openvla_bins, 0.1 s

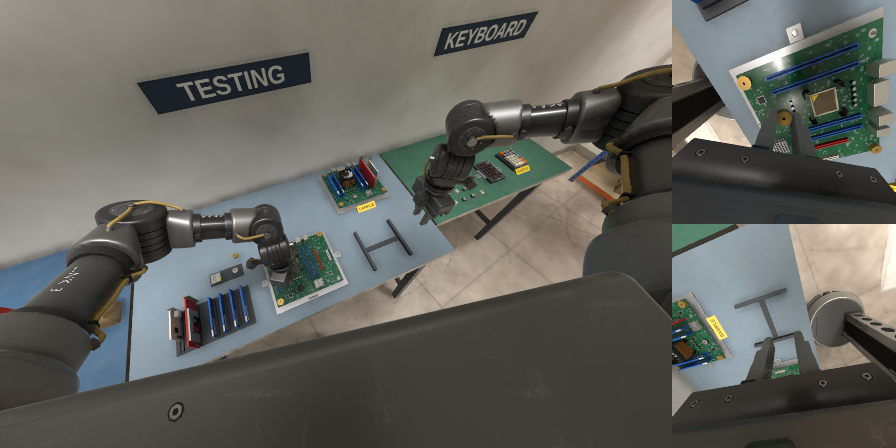R 252 -23 666, 0 54 84, 33 79 -51, 28. L -156 180 748, 0 55 84, 16 -82 54, 20. Base. Camera 814, 0 -55 -84

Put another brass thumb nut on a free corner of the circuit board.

128 128 128 128 128 128 66 149 127 132 128 118 114 1 128 128 128
